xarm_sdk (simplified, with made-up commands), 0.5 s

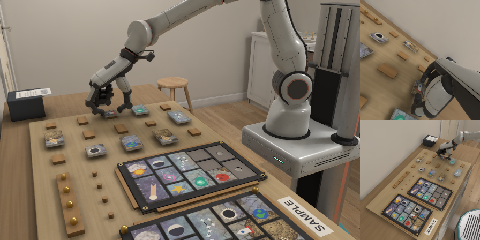R 657 -216 25, 0 0 -100, 100 -5 0, 24, tips 24 34 155, 24 98 157, 9 62 105, -14 57 94, -30 55 84. Base. Camera 910 820 442, -41 -82 -39, -89 45 0
arm.set_servo_cartesian([656.7, -216.0, 25.4, 179.8, -0.2, 87.1])
arm.set_gripper_position(151)
arm.move_thumb(23.8, 34.3, 155.4)
arm.move_index(23.7, 97.9, 156.9)
arm.move_middle(8.9, 61.7, 105.4)
arm.move_ring(-13.9, 56.8, 93.5)
arm.move_little(-29.9, 55.4, 84.3)
base.move(0.0, 0.0, 0.0)

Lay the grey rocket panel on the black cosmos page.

arm.set_servo_cartesian([656.6, -216.0, 25.3, 179.8, -0.2, 87.1])
arm.set_gripper_position(59)
arm.move_thumb(24.0, 38.1, 153.5)
arm.move_index(24.8, 91.8, 155.4)
arm.move_middle(8.9, 61.5, 96.8)
arm.move_ring(-13.8, 57.2, 87.0)
arm.move_little(-29.0, 57.1, 78.1)
base.move(-0.1, -0.2, 0.0)
